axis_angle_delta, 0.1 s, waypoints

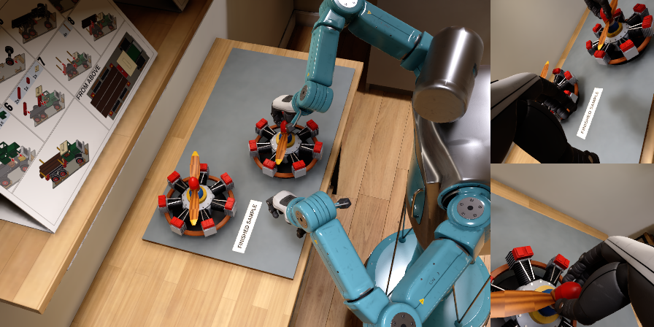R 505 -142 162, 0 0 -100, 64 -77 0, 20, tips 15 30 124, 21 65 125, 4 66 125. L 496 202 215, 0 1 -100, -62 78 1, 63, tips 15 -8 124, 21 -86 125, 4 -86 126. Base. Camera 491 908 1427, 8 -59 -81, -100 -3 -7

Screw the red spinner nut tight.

right position: -0.1 0.0 0.0; rotation: -0.01 0.01 1.00 8.8; gripper: 1.8; thumb: 0.0 0.0 0.0; index: 0.0 0.0 0.0; middle: 0.0 0.0 0.0
left position: 0.0 -0.1 0.0; rotation: -0.01 -0.48 -0.88 0.2; gripper: 6.4; thumb: 0.0 0.0 0.0; index: 0.0 0.0 0.0; middle: 0.0 0.0 0.0
base: 0.0 0.0 0.0
